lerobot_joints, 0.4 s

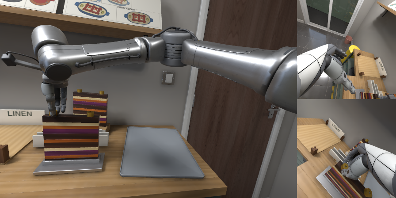R joints 100 36 -90 94 66 -80 101, 740 -28 214, 0 0 -100, 95 -32 0, 15, tips 16 35 134, 25 66 135, 6 65 135, -11 60 131. L joints 93 82 -59 125 -108 88 -22, 574 229 371, 64 -49 -59, -36 -87 33, 104, tips 9 10 133, 25 -112 135, 7 -113 135, -11 -113 131. Torso joints 717. Base. Camera 195 89 386, 66 -72 -21, -72 -69 9
{"right_j1.pos": 99.7, "right_j2.pos": 36.5, "right_j3.pos": -90.4, "right_j4.pos": 93.6, "right_j5.pos": 66.4, "right_j6.pos": -80.1, "right_j7.pos": 100.9, "right_grip.pos": 14, "right_thumb_x.pos": 16.0, "right_thumb_y.pos": 34.7, "right_thumb_z.pos": 133.9, "right_index_x.pos": 24.6, "right_index_y.pos": 65.8, "right_index_z.pos": 135.5, "right_middle_x.pos": 6.1, "right_middle_y.pos": 65.0, "right_middle_z.pos": 135.2, "right_ring_x.pos": -11.4, "right_ring_y.pos": 60.0, "right_ring_z.pos": 131.3, "left_j1.pos": 92.5, "left_j2.pos": 82.2, "left_j3.pos": -58.9, "left_j4.pos": 124.9, "left_j5.pos": -108.0, "left_j6.pos": 88.0, "left_j7.pos": -22.5, "left_grip.pos": 100, "left_thumb_x.pos": 8.8, "left_thumb_y.pos": 9.9, "left_thumb_z.pos": 133.1, "left_index_x.pos": 24.9, "left_index_y.pos": -112.5, "left_index_z.pos": 134.8, "left_middle_x.pos": 6.5, "left_middle_y.pos": -112.5, "left_middle_z.pos": 135.3, "left_ring_x.pos": -11.4, "left_ring_y.pos": -113.3, "left_ring_z.pos": 131.3, "t1.pos": 716.6, "forward.pos": 0.0, "left.pos": 0.0, "turn_left.pos": 0.0}

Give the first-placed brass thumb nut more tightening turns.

{"right_j1.pos": 101.7, "right_j2.pos": 26.0, "right_j3.pos": -90.1, "right_j4.pos": 79.5, "right_j5.pos": 76.3, "right_j6.pos": -98.8, "right_j7.pos": 124.8, "right_grip.pos": 0, "right_thumb_x.pos": 17.5, "right_thumb_y.pos": 51.3, "right_thumb_z.pos": 128.4, "right_index_x.pos": 23.3, "right_index_y.pos": 55.3, "right_index_z.pos": 132.4, "right_middle_x.pos": 6.3, "right_middle_y.pos": 59.7, "right_middle_z.pos": 133.2, "right_ring_x.pos": -11.4, "right_ring_y.pos": 60.6, "right_ring_z.pos": 131.3, "left_j1.pos": 92.7, "left_j2.pos": 82.1, "left_j3.pos": -58.9, "left_j4.pos": 124.9, "left_j5.pos": -107.9, "left_j6.pos": 88.2, "left_j7.pos": -22.4, "left_grip.pos": 100, "left_thumb_x.pos": 8.8, "left_thumb_y.pos": 9.9, "left_thumb_z.pos": 133.1, "left_index_x.pos": 24.9, "left_index_y.pos": -112.5, "left_index_z.pos": 134.8, "left_middle_x.pos": 6.5, "left_middle_y.pos": -112.5, "left_middle_z.pos": 135.3, "left_ring_x.pos": -11.4, "left_ring_y.pos": -113.3, "left_ring_z.pos": 131.3, "t1.pos": 716.3, "forward.pos": 0.0, "left.pos": 0.0, "turn_left.pos": 0.0}
